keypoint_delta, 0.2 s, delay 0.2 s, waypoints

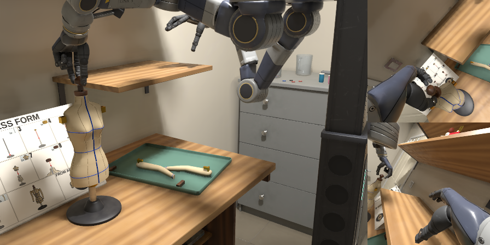R -10 95 1343, -61 74 -27, -74 -66 -12, 96, tips 15 -12 123, 21 106 124, 4 106 125, -13 107 122, -28 104 102. L -279 164 933, 0 100 0, 57 0 -82, 38, tips 15 -20 125, 24 -73 126, 6 -73 126, -10 -40 64, -22 -40 56. Base. Camera 560, -1 30 95, 100 3 0

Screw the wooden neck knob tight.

R500500500500500500500501500 L499500500502500507499500494t500499500i501500500m500500500r500500502l500500503 B500500500
